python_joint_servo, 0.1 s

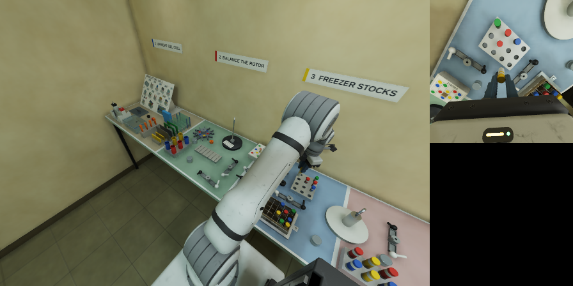R joints 98 43 88 0 48 35, -28 -599 938, 0 -1 -100, -72 69 -1, 17. Torso joints 542. Base. Camera -23 86 1580, 48 -57 -67, -76 -64 0
arm.servo_j([1.718, 0.754, 1.541, 0.007, 0.839, 0.612])
arm.gripper.move(0.017)
torso.move(0.542)
base.move(0.000, 0.000, 0.000)

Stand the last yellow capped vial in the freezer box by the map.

arm.servo_j([1.722, 0.638, 1.774, 0.007, 0.729, 0.607])
arm.gripper.move(0.011)
